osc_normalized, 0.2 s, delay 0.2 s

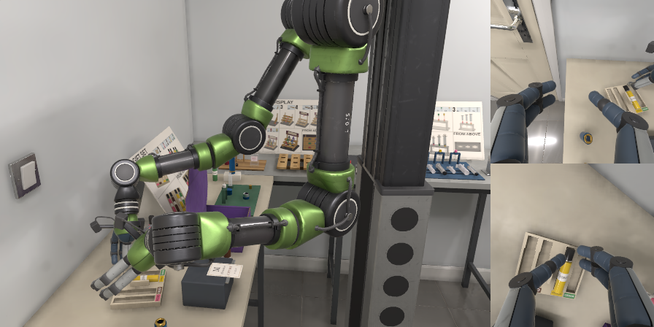R 589 67 926, 25 -2 -97, 48 -86 14, 17, tips 0 -18 145, 12 16 146, -12 17 147. L 503 330 1069, 75 -14 -64, -18 -98 0, 49, tips 0 34 145, 12 -32 147, -12 -33 146. Base. Camera 216 977 1531, 4 -94 -34, -100 -3 -2

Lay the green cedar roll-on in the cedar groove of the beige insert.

[-0.040, -0.190, 0.097, -0.025, -0.018, -0.111, 0.26, 0.000, -0.074, 0.000, 0.000, 0.075, 0.002, 0.000, 0.072, 0.000, 0.000, 0.000, 0.000, 0.000, 0.000, 0.000, 0.21, 0.000, 0.000, 0.000, 0.000, 0.000, 0.000, 0.000, 0.000, 0.000, 0.000, 0.000, 0.000]
